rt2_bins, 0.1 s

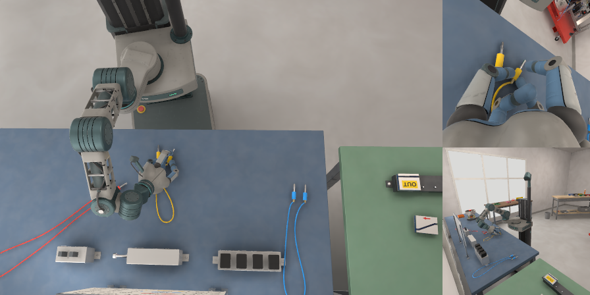R 446 46 16, -64 39 -66, 52 86 1, 8, tips 0 -16 157, 37 0 157, 0 11 156, 24 0 99. Base. Camera 833 244 1292, -31 0 -95, 16 99 -5

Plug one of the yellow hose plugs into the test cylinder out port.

0 130 127 128 129 131 118 255 128 128 128 128 128 128 128 128 128 128 128 128 128 128 128
